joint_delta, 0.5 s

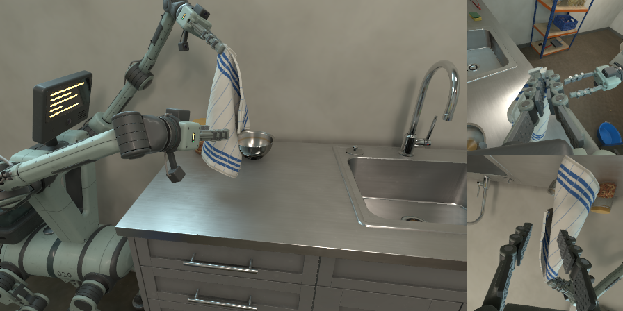R joints 126 37 -114 40 -6 79 -63, 711 -212 1161, 32 89 -31, -94 34 0, 44. L joints 136 7 -86 30 118 -69 20, 699 -31 1328, 67 -60 -44, -45 -79 41, 4. Torso joints 188. Camera 862 -822 1406, -15 89 -44, 99 16 -2

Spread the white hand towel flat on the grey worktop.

L500501501501501501498496
